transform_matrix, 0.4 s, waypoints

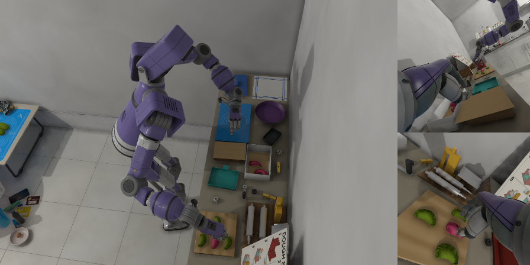R 195 -593 78, 0 0 -100, 93 -37 0, 32, tips 15 24 124, 24 70 125, 6 70 125, -10 41 66. L 398 -76 126, -22 -60 -77, 9 77 -63, 4, tips 15 -33 124, 15 -61 126, 6 -44 75, -10 -40 66. Base. Camera 74 -1239 1631, 8 62 -78, 98 -19 -5
right matrix: 0.375 0.927 0.000 0.195 0.927 -0.375 0.003 -0.593 0.003 -0.001 -1.000 0.078; gripper: 0.032; thumb: 0.015 0.024 0.124; index: 0.024 0.070 0.125; middle: 0.006 0.070 0.125; ring: -0.010 0.041 0.066
left matrix: -0.971 0.094 -0.219 0.398 0.210 0.769 -0.604 -0.076 0.112 -0.633 -0.766 0.126; gripper: 0.004; thumb: 0.015 -0.033 0.124; index: 0.015 -0.061 0.126; middle: 0.006 -0.044 0.075; ring: -0.010 -0.040 0.066
base: 0.000 0.000 0.000

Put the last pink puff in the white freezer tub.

right matrix: 0.374 0.928 -0.002 0.194 0.928 -0.374 0.000 -0.594 -0.001 -0.002 -1.000 0.064; gripper: 0.031
left gripper: 0.005; thumb: 0.014 -0.033 0.124; index: 0.015 -0.061 0.125
